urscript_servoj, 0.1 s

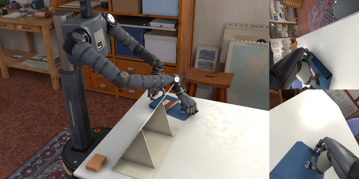R joints 59 13 -73 54 27 -65 70, 691 -118 752, -4 2 -100, 93 -35 -5, 11, tips 17 28 106, 17 66 108, 6 43 74, -10 40 66, -21 39 60. L joints 35 28 -57 95 74 -54 -109, 491 -8 772, 58 -38 -72, 67 73 16, 38, tips 13 -11 114, 15 -84 116, 6 -43 74, -10 -40 66, -21 -40 60. Torso joints 672. Base. Camera 829 -1519 1666, -28 84 -47, 96 29 -4
servoj([1.0301, 0.2230, -1.2674, 0.9493, 0.4791, -1.1392, 1.2275]) # right
rq_move(225) # right
set_thumb([0.017, 0.028, 0.106]) # right
set_index([0.017, 0.066, 0.108]) # right
set_middle([0.006, 0.043, 0.074]) # right
set_ring([-0.010, 0.040, 0.066]) # right
set_little([-0.021, 0.039, 0.060]) # right
servoj([0.6091, 0.4904, -0.9958, 1.6543, 1.2988, -0.9490, -1.8975]) # left
rq_move(154) # left
set_thumb([0.013, -0.011, 0.114]) # left
set_index([0.015, -0.084, 0.116]) # left
set_middle([0.006, -0.043, 0.074]) # left
set_ring([-0.010, -0.040, 0.066]) # left
set_little([-0.021, -0.040, 0.060]) # left
set_torso([0.672])
set_base([0.000, 0.000, 0.0000])

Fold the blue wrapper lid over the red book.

servoj([1.0217, 0.2201, -1.2696, 0.9519, 0.4729, -1.1388, 1.2351]) # right
rq_move(227) # right
set_thumb([0.017, 0.028, 0.107]) # right
set_index([0.017, 0.065, 0.108]) # right
set_middle([0.006, 0.043, 0.075]) # right
set_ring([-0.009, 0.040, 0.066]) # right
servoj([0.6024, 0.4834, -0.9959, 1.6288, 1.3156, -0.9454, -1.9128]) # left
rq_move(162) # left
set_thumb([0.022, -0.014, 0.114]) # left
set_index([0.014, -0.085, 0.116]) # left
set_middle([0.006, -0.044, 0.074]) # left
set_little([-0.021, -0.039, 0.060]) # left
set_base([0.000, 0.000, 0.0002])
